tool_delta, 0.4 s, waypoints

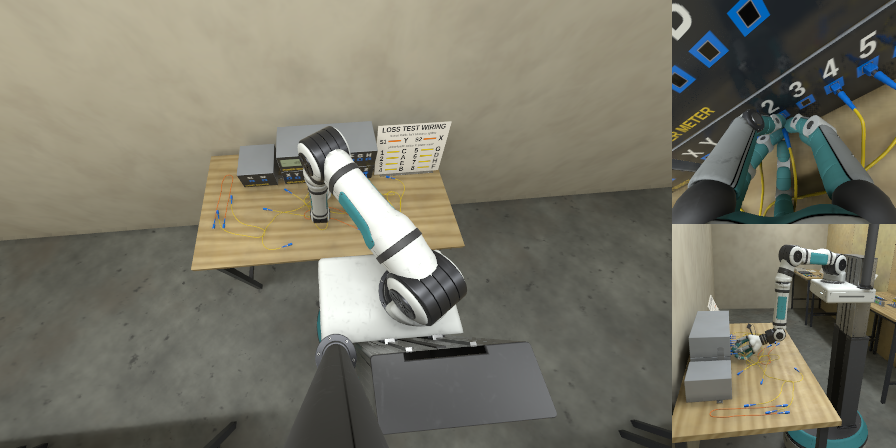R -77 897 643, -6 37 93, 9 93 -36, 29, tips 0 -10 146, 9 3 145, 17 23 142, -17 23 142, -9 3 145. Base. Camera 950, 0 91 41, 100 0 0

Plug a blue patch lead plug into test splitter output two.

R501497503504501500508t500488502i489497495m500500499r500501499l511496495 B500500500
